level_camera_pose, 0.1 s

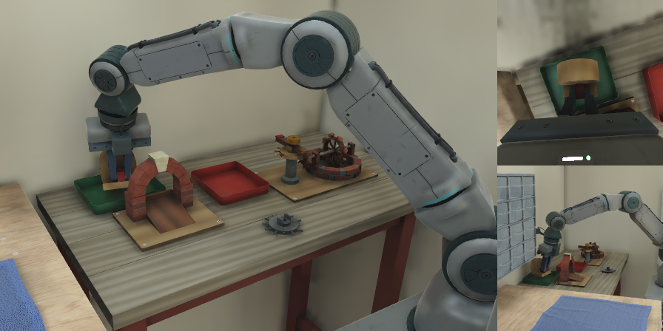R -233 437 888, -9 96 25, 94 0 35, 15. Camera 497, 2 42 91, 100 -4 0
R442609472491596525594500535015

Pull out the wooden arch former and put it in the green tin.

R442613472492597524594500534009
